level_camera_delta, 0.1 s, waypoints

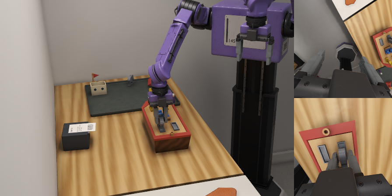R 22 795 1562, 0 100 0, -98 0 -17, 27. L 355 493 1411, 0 100 0, -87 0 49, 94. Base. Camera 1739, -2 41 91, 100 4 0

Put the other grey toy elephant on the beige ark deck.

R491460515500511500500 L500500500 B500500500
